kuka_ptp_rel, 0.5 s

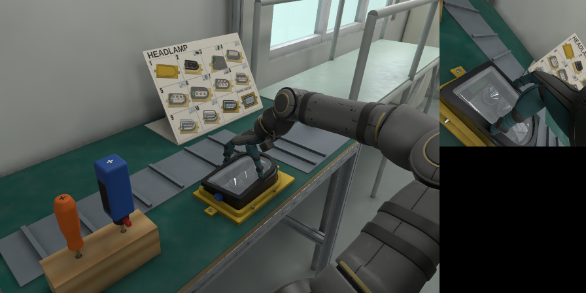R joints 114 53 86 103 -37 46 -29, 398 -298 67, 0 0 -100, 100 8 0, 81, tips 13 -13 102, 18 88 104, 3 92 104. Torso joints 420. Base. Camera -2 215 507, 59 -63 -51, -73 -68 1

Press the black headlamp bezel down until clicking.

PTP_REL {A1 -0.10, A2 0.18, A3 -0.37, A4 -0.10, A5 -0.03, A6 -0.15, A7 -0.29}
